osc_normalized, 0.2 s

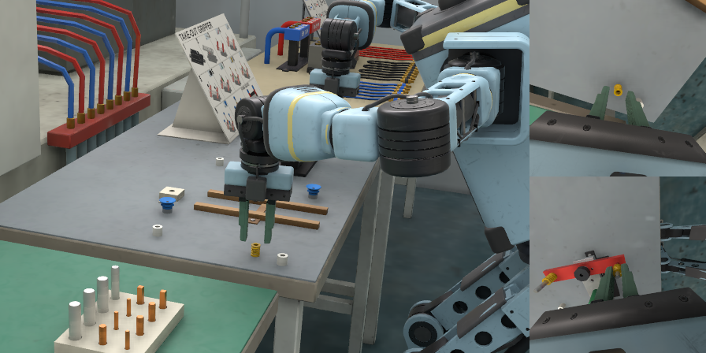R 383 -166 96, -1 1 -100, -100 0 1, 14. L 395 415 39, 0 0 -100, -99 -15 0, 30. Base. Camera 68 1643 581, 24 -92 -32, -96 -27 6

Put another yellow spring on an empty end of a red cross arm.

[-0.002, 0.002, -0.074, 0.000, 0.000, 0.000, 0.85, -0.004, 0.004, -0.054, -0.002, -0.002, 0.110, 0.45, 0.000, 0.000, 0.000]
